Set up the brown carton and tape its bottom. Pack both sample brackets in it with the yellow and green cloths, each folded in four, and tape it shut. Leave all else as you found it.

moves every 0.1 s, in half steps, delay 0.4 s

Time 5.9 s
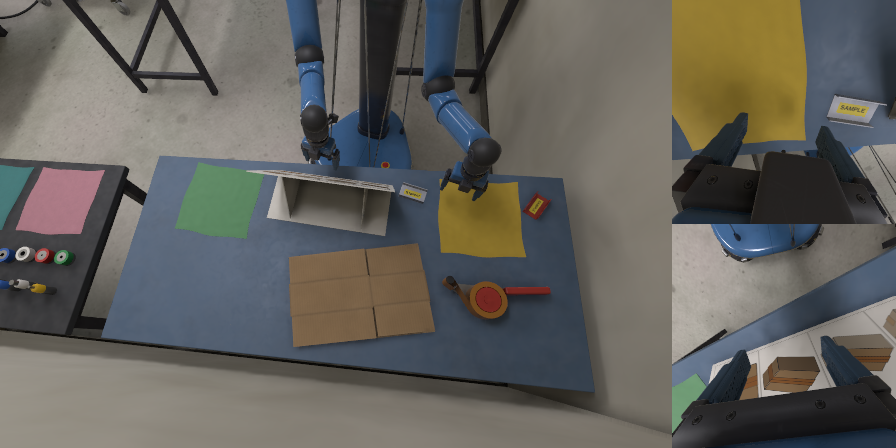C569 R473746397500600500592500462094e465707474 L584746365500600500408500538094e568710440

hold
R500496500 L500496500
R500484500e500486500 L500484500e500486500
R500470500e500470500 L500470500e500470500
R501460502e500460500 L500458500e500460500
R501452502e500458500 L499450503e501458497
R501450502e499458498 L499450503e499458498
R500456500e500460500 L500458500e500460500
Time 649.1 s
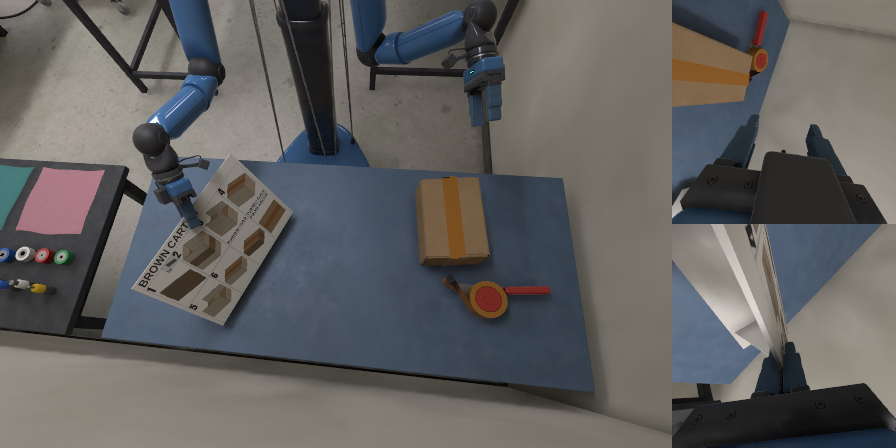C569 R393697323516576437577450459007e395678435 L578666372510547412513412454065e516685456

R537498515500474500500
R537498515500474500500
R537496515499476498500
R538496514499476498500
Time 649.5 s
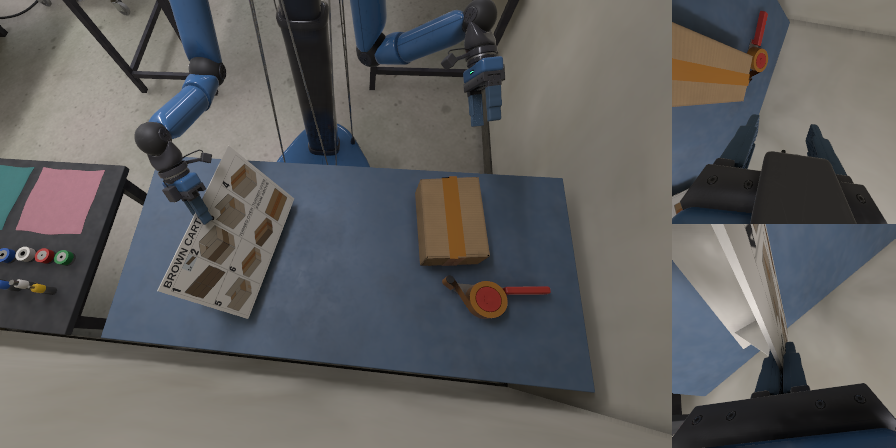C569 R402697326529576442584451477007e396678436 L578666372510547412513412454065e516685456

R539498516500474500500
R538498517500474500500
R538498517499476498500
R539498516499476498500
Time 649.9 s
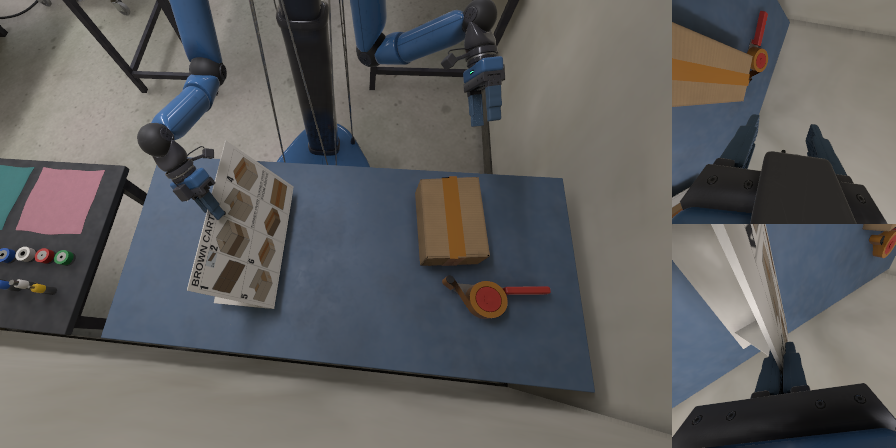C569 R410697329540576449587451494007e396678435 L578666372510547412513412454065e516685456

R539498516502476499500
R538498517500476500500
R540498518499474498500
R540498518501474497500
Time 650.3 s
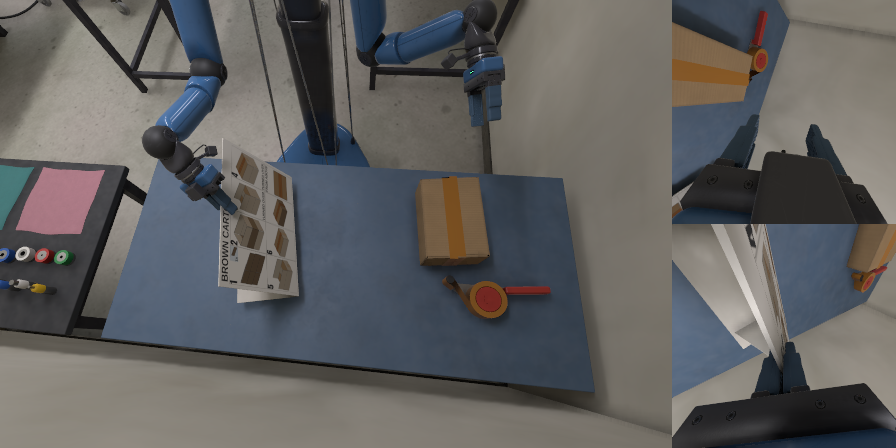C569 R418697332548576456587451509007e397677433 L578666372510547412513412454065e516685456

R540496518500476500500
R540498518500476500500
R540498518501476497500
R540498518499476498500
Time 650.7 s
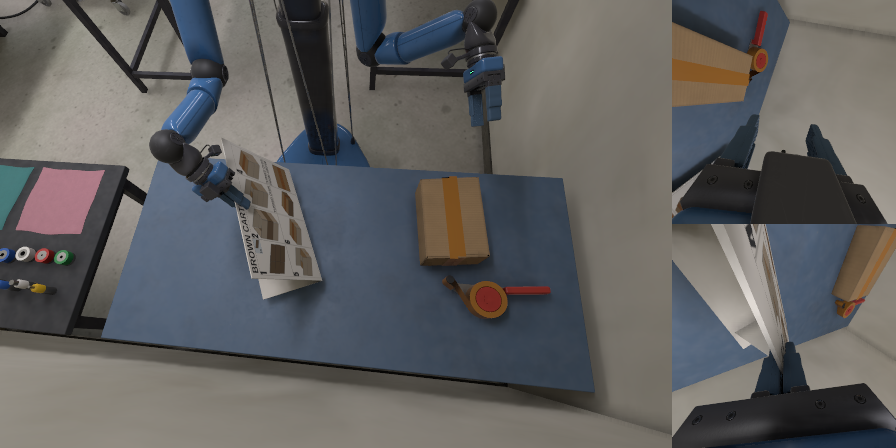C569 R428697336557576469582451528007e399676431 L578666372510547412513412454065e516685456

R541498520500474500500
R541498520502474499500
R543498519502476499500
R542498521500476500500
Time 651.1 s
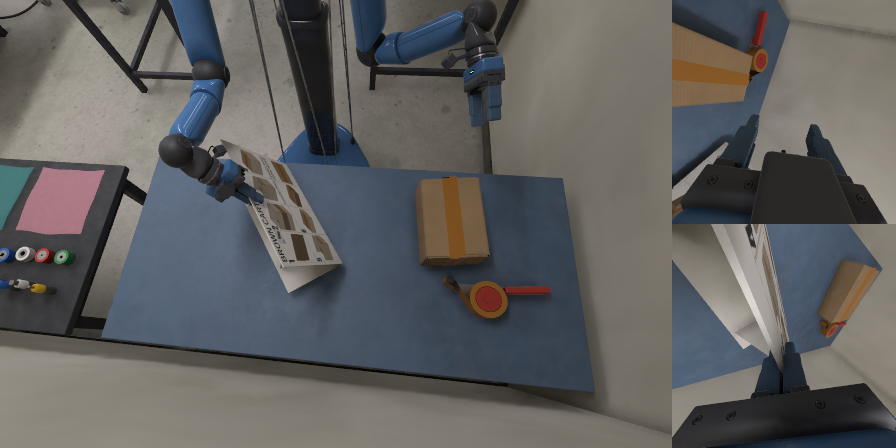C569 R438697339562576480575451544007e401675428 L578666372510547412513412454065e516685456

R542496521499474498500
R542496521499474498500
R542498521502476499500
R543498519502476499500
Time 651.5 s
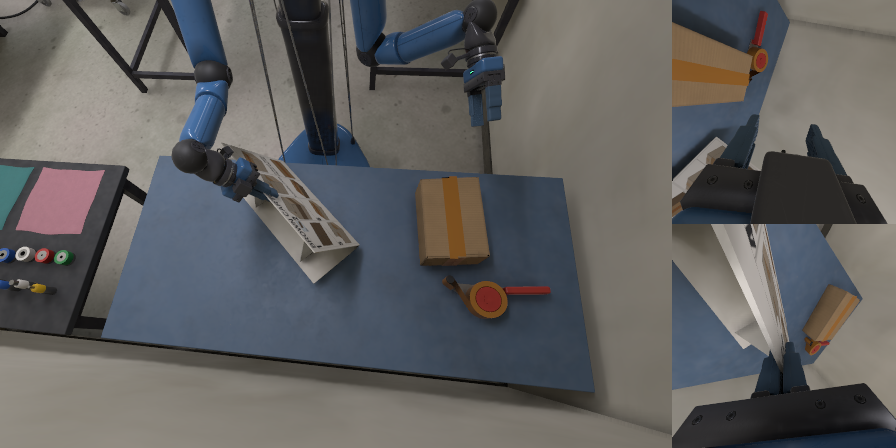C569 R447698343564577493565451557007e404673425 L578666372510547412513412454065e516685456

R542498521500476500500
R543498523500476500500
R543498523502474499500
R543498523502474499500
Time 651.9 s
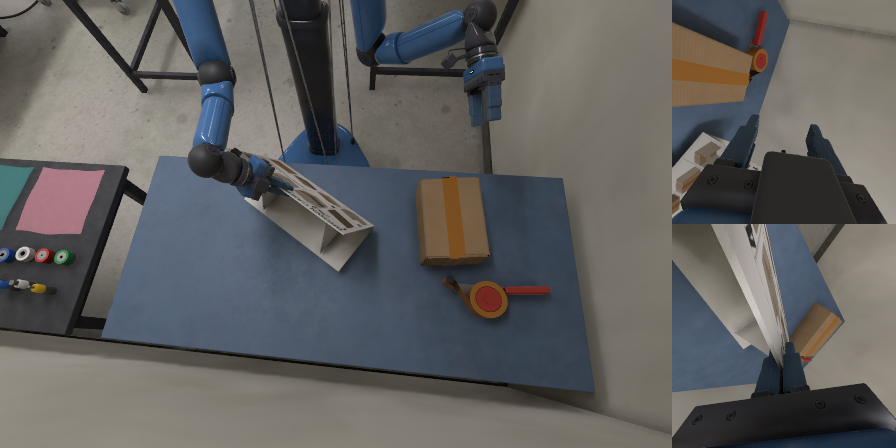C569 R457698347564577506552450569007e407671422 L578666372510547412513412454065e516685456

R543496523499476498500
R541498524499476498500
R540500522500476500500
R534508519500480500500
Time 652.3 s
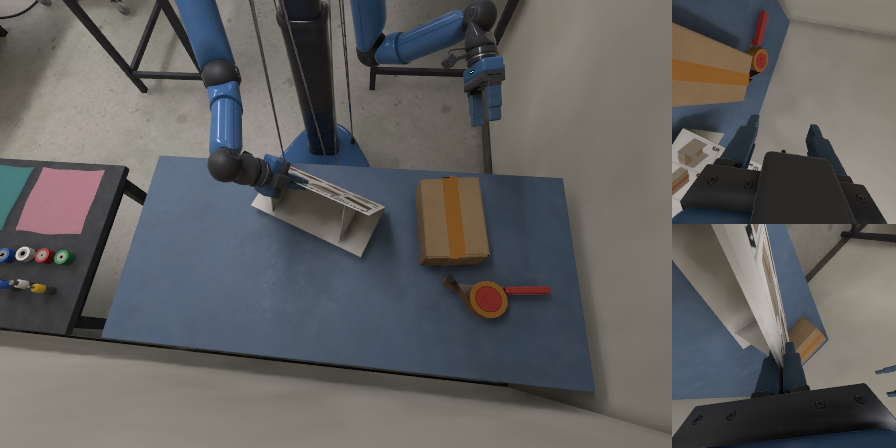C569 R466698352562577518540450577007e412668418 L578666372510547412513412454065e516685456

R528516515502484499500
R517524512502490499500
R509526504500496500500
R502522504
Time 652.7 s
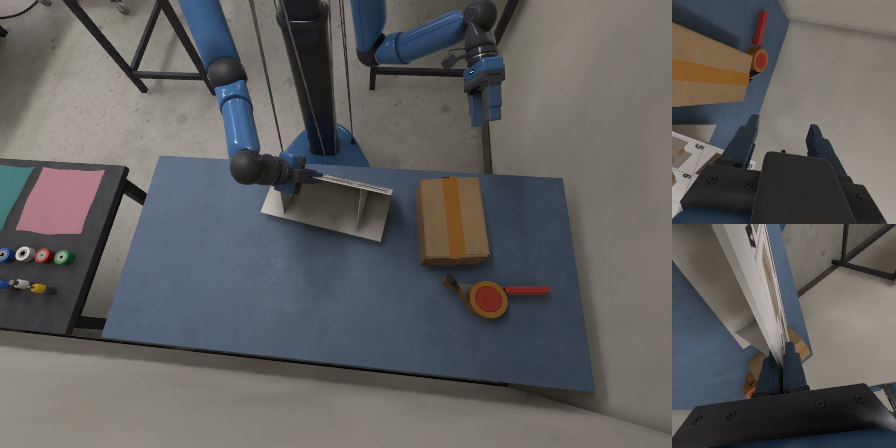C569 R477698357557577530522451584007e418664415 L578666372510547412513412454065e516685456

R499514503
R498508501
R500502500503498501500
hold
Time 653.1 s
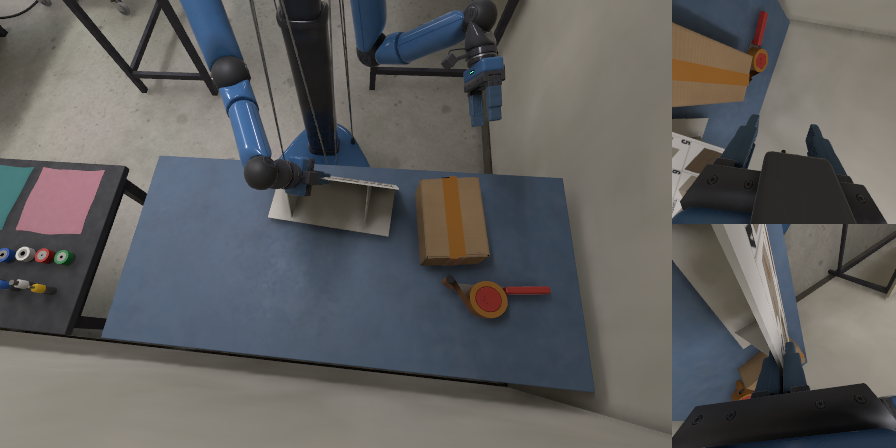C569 R480704359555577533516451586007e421663414 L578666372510547412513412454065e516685456

R500496500
hold
hold
hold
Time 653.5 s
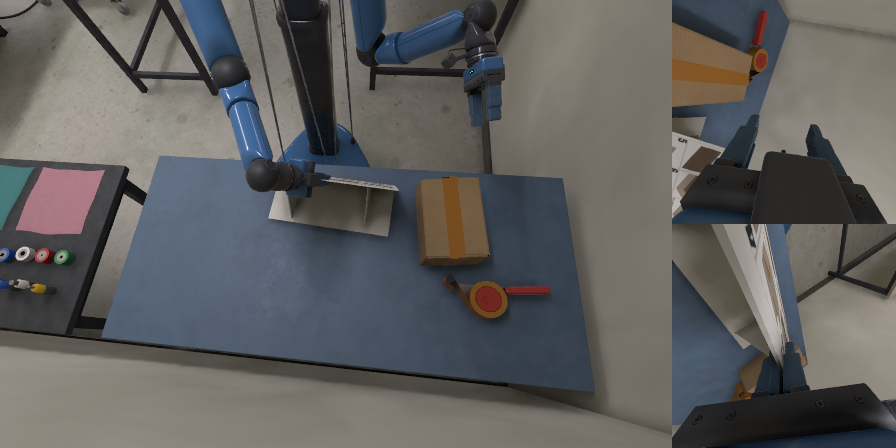C569 R480706359554577534516450585007e421663414 L578666372510547412513412454065e516685456

R496496502
hold
hold
R501498502
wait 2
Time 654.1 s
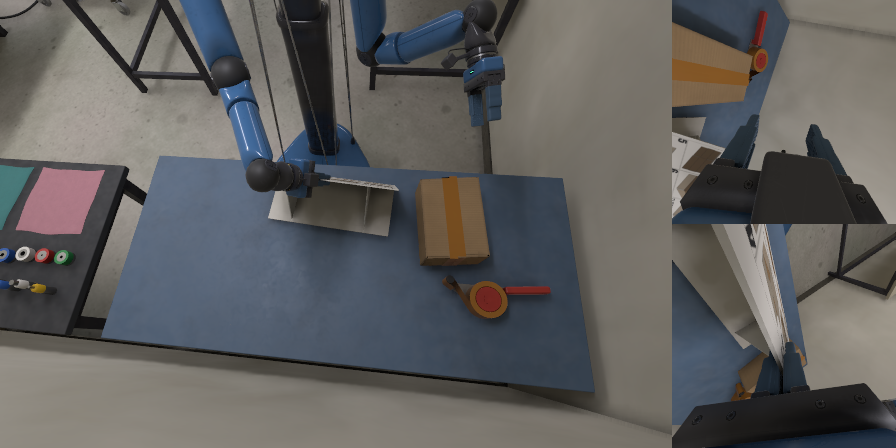C569 R480706359554577534516451585007e421662414 L578666372510547412513412454065e516685456

R498500501
R498502501
R498502501
R499502503
R499504503
R499504503
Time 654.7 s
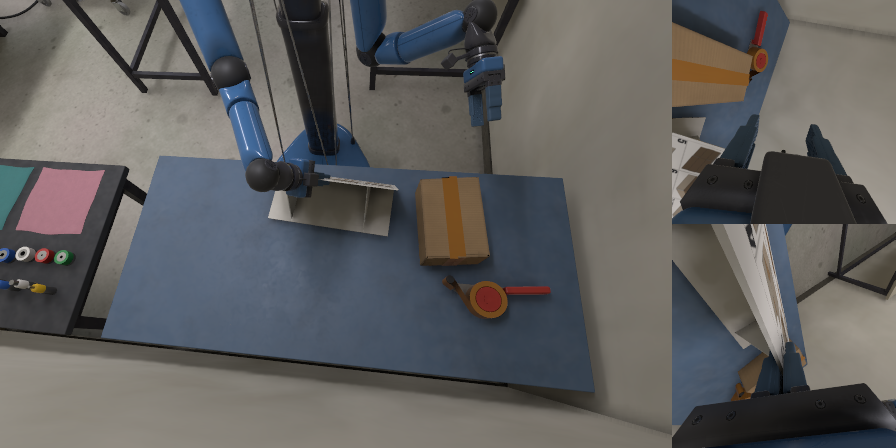C569 R480706359554577534516451585007e421663414 L578666372510547412513412454065e516685456

R499504503
R499504503
R498504501
R498502501
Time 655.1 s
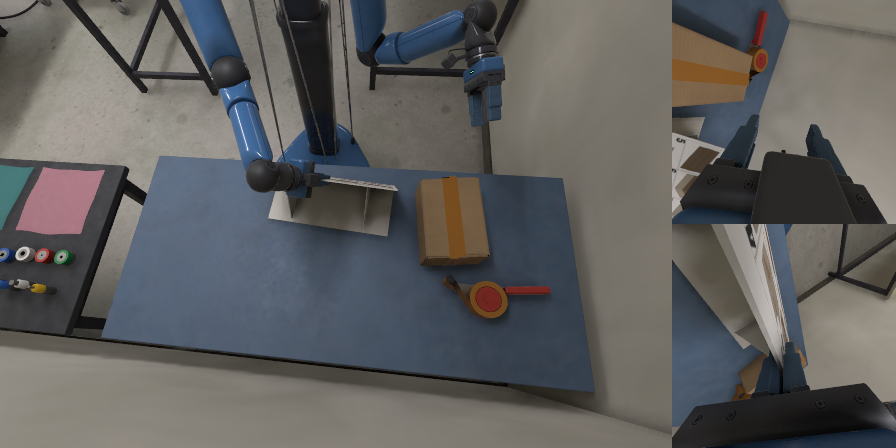C569 R480707359554577534516450585007e421663414 L578666372510547412513412454065e516685456

R499502503
R499502503
hold
hold
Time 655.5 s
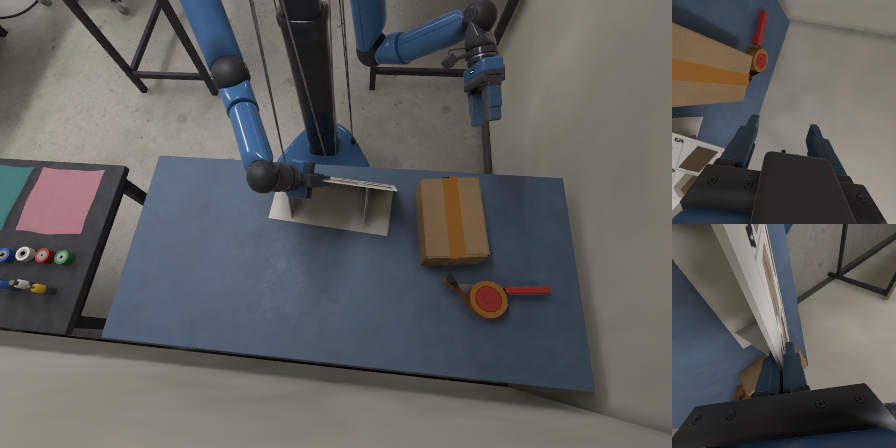C569 R480708359554576535516450585007e421663414 L578666372510547412513412454065e516685456

R501502502498500501530
hold
hold
hold
R500500500
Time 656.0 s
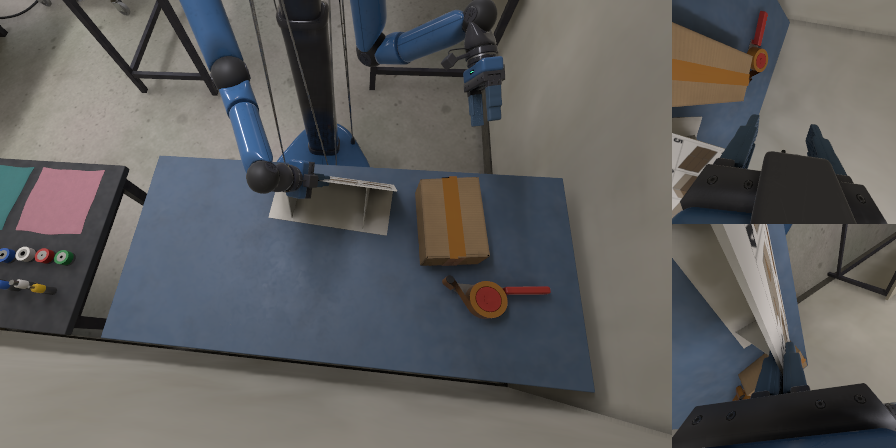C569 R479708359554576535516450585007e420663414 L578666372510547412513412454065e516685456

hold
hold
hold
hold
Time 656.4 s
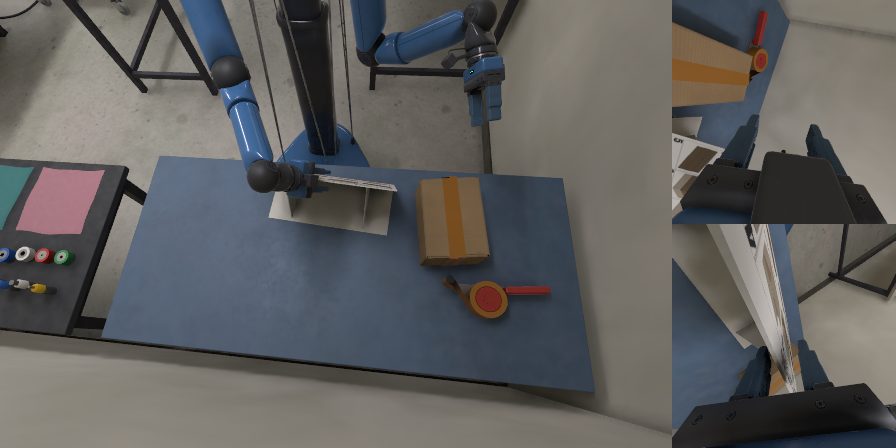C569 R480709360554577534516451585037e421663415 L578666372510547412513412454065e516685456

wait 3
R498496496
R496492496500500500503
R490486494
R487482493502500499505
R486476489
R482472487500500500509 L500500500500500500503
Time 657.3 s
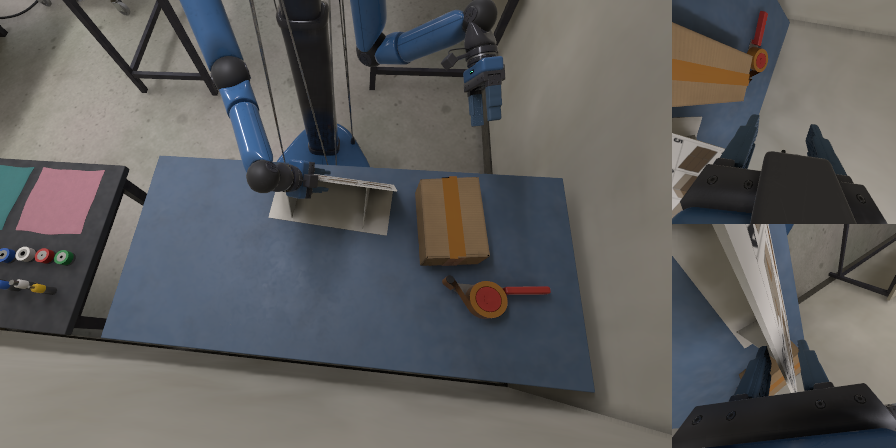C569 R479708359554577534516451586037e421663415 L578666372510547412513412454065e516685456

R478468487
R477466485500500500508 L500498500500500500506
R476466483499502498500
R476466479494504496506 L498500501500500500504
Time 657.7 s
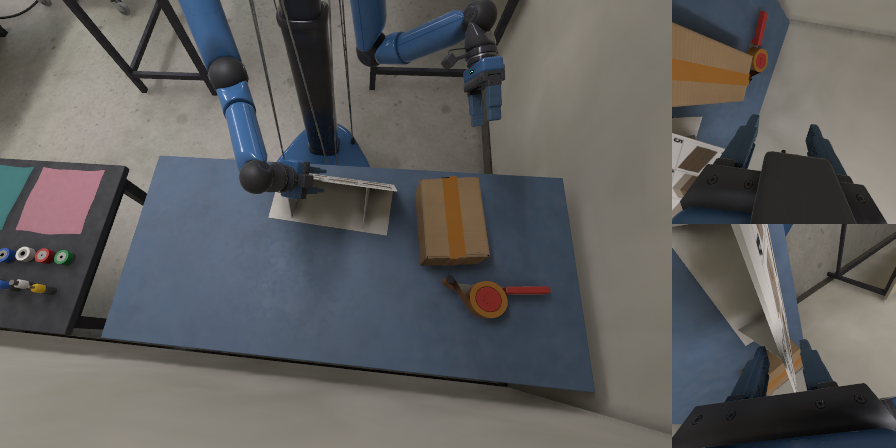C569 R477705358554576535516450585042e420662413 L578666372510547412513412454065e516685456

R480470479488508495500
R485476479484510495506 L500500500500500500504
R488482477480512492500 L501498502
R490484476478514491506 L501498502500500500504
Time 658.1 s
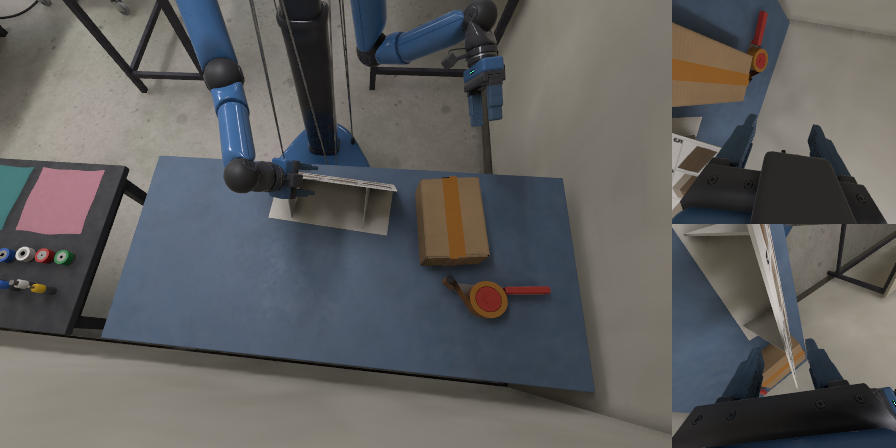C569 R471696353555576533516451586062e417661411 L578666372510547412513412454075e516685456

R488482477476514492500
R488480477475514490506 L500500500500500500504
R487476479477514489500
R485472483477514489506 L498500501500500500503
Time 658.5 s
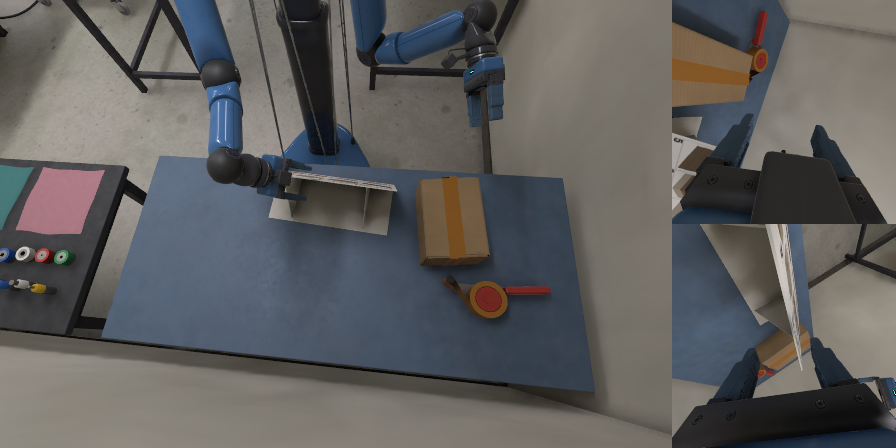C569 R467691348561577518522462590074e414664413 L578666372510547412513412454083e516685456

R484468486475514490500
R483466488476514492505
R483462488478514491500
R481460489477514489503 L500498500500500500504
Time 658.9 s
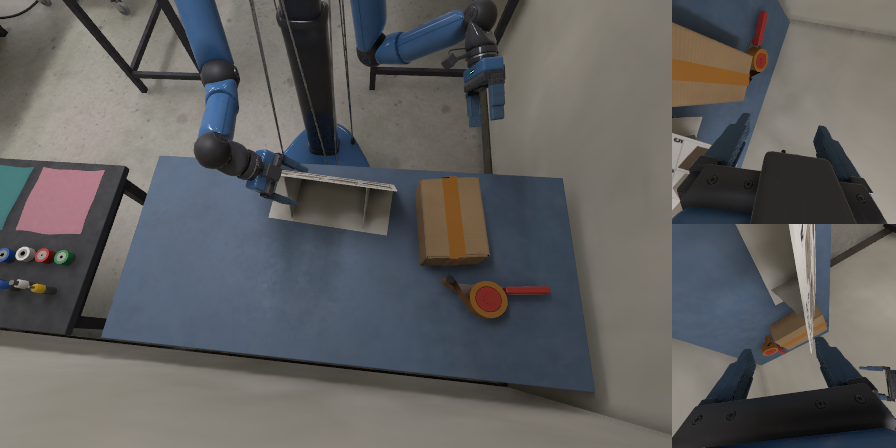C569 R464686343567574496530478593086e411669419 L578666372509547412513412454090e516685456

R479458493475514490500
R478456496475514490500
R478452500475514490500
R477450503477512489500 L501500502
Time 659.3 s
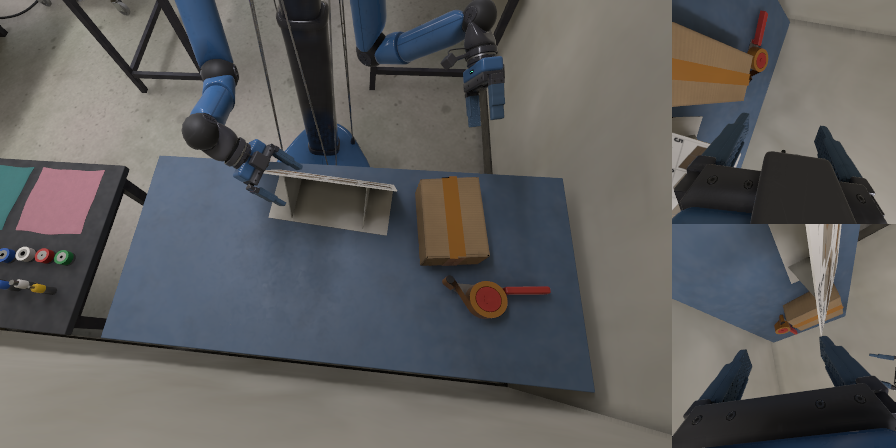C569 R461680341570568478538491592091e408673426 L578666372509547412513412454090e516685456

R478452504479512490500
R482460504481510494500
R487472502487506496500
R491482500491504496500
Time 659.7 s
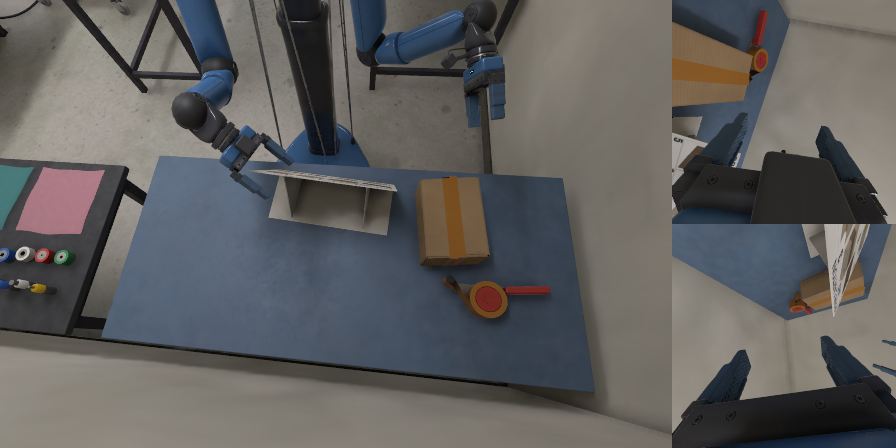C569 R455668340571555456549508587094e405677433 L578666372509547412513412454094e516685456

R496492500
hold
hold
hold
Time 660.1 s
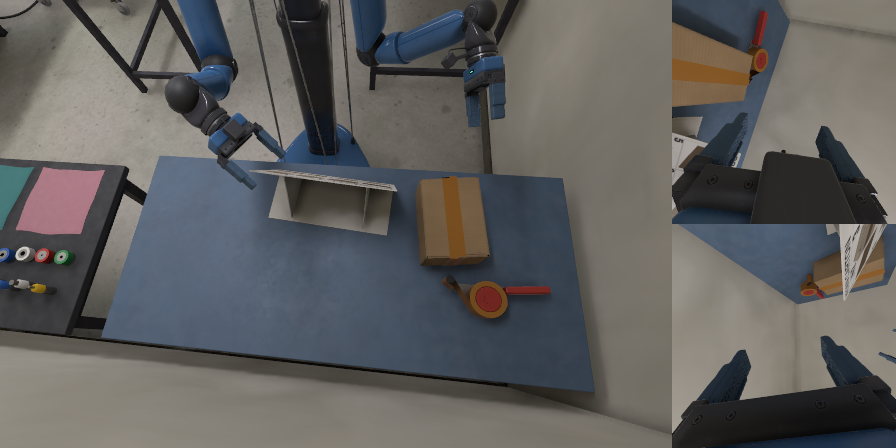C569 R452661341570546445554515583094e404679438 L578666372509547412513412454094e516685456

hold
L498498501
hold
L499498503
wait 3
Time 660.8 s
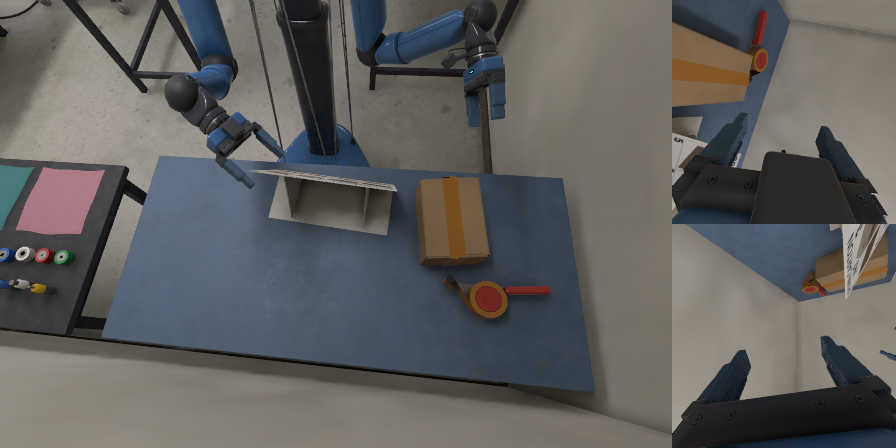C569 R451660341570545444555516582094e404680439 L578666372509547412513412454094e516685456

hold
hold
hold
hold
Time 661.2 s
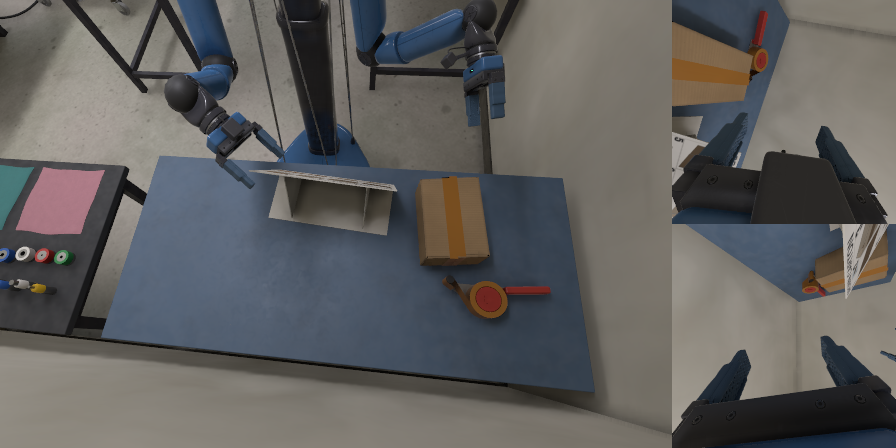C569 R451660341570545444555516582094e404680439 L578666372509547412513412454094e516685456

hold
hold
hold
hold
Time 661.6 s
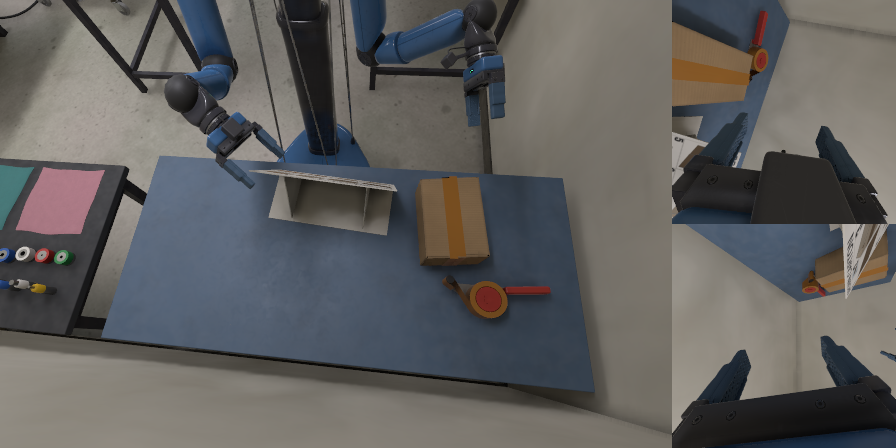C569 R451660341570545444555516582094e404680439 L578666372509547412513412454094e516685456

hold
hold
hold
hold
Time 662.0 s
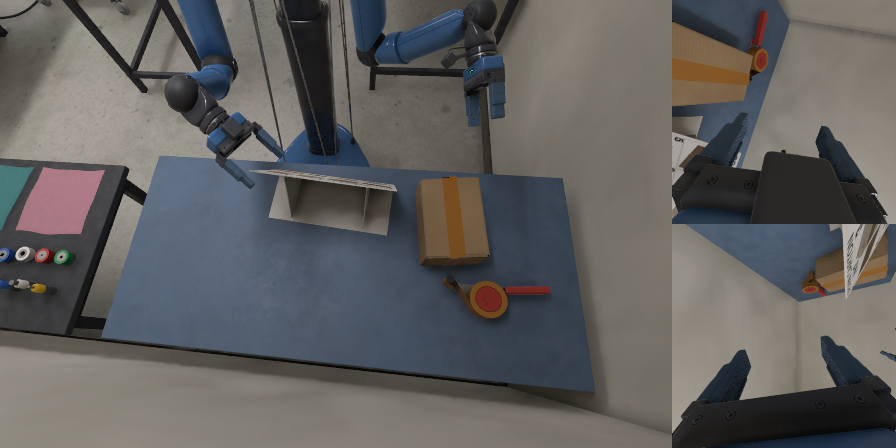C569 R451660341570545444555516582094e404680439 L578666372509547412513412454094e516685456

done
